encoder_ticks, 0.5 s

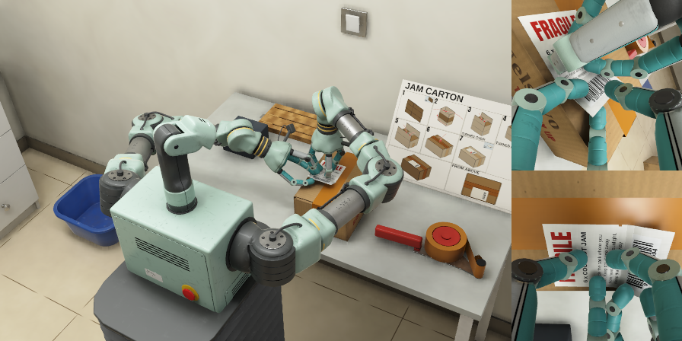R joints 86 20 -75 82 -140 127 43, 556 -85 130, 0 2 -100, -89 45 1, 23, tips 0 -19 147, 16 9 146, -17 11 146. L joints 75 34 -82 113 -122 40 -5, 508 -63 141, 27 -82 -50, 6 -50 86, 21, tips 0 18 146, 16 -8 146, -17 -9 147. Torso joints 303. Base. Camera -724 -737 1380, 62 44 -65, 52 -85 -7
3027,2274,1193,2982,451,3492,2539,23,0,-19,147,16,9,146,-17,11,146,2899,2433,1114,3331,665,2504,1985,21,0,18,146,16,-8,146,-17,-9,147,303,0,0,2048

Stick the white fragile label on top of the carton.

3047,2253,1156,2902,494,3446,2347,27,0,-21,147,20,13,149,-18,10,147,2939,2533,1142,3428,734,2532,1967,21,0,18,146,15,-8,146,-16,-9,147,302,0,0,2048
